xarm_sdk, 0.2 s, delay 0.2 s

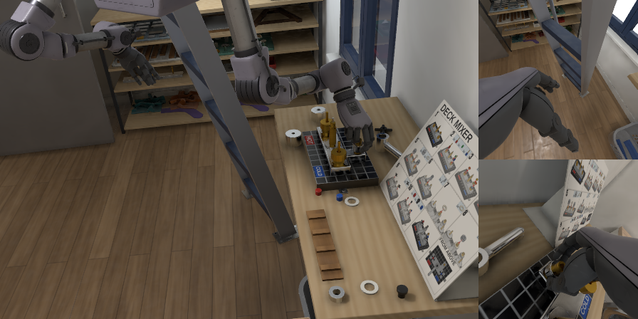R 302 -453 88, 0 0 -100, -49 -87 0, 38, tips 15 20 124, 23 73 125, 5 73 125, -11 40 65, -27 38 58. L 158 250 219, 9 -53 -84, -70 -63 33, 96, tips 15 12 123, 26 -105 124, 5 -106 125, -16 -106 122, -40 -102 103. Base. Camera -828 -941 867, 63 54 -56, 60 -80 -10
right.set_servo_cartesian([301.7, -453.0, 88.4, 179.9, 0.1, -29.2])
right.set_gripper_position(337)
right.move_thumb(15.0, 20.0, 124.1)
right.move_index(22.8, 72.7, 125.3)
right.move_middle(5.0, 73.4, 125.2)
right.move_ring(-11.4, 40.4, 64.5)
right.move_little(-27.1, 37.6, 58.2)
left.set_servo_cartesian([158.2, 250.0, 218.8, 158.9, -25.6, -38.6])
left.set_gripper_position(850)
left.move_thumb(15.0, 12.0, 123.1)
left.move_index(25.9, -105.4, 124.4)
left.move_middle(5.0, -106.2, 125.3)
left.move_ring(-16.1, -106.3, 121.7)
left.move_little(-39.7, -102.0, 103.2)
base.move(0.0, 0.0, 0.0)

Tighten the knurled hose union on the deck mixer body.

right.set_servo_cartesian([302.0, -452.7, 87.1, 180.2, -0.1, -13.1])
right.set_gripper_position(199)
right.move_thumb(15.2, 30.0, 124.1)
right.move_index(22.8, 67.3, 125.3)
right.move_middle(5.0, 63.0, 125.2)
right.move_ring(-11.4, 40.4, 66.5)
right.move_little(-27.1, 37.5, 59.4)
base.move(0.1, 0.0, 0.0)
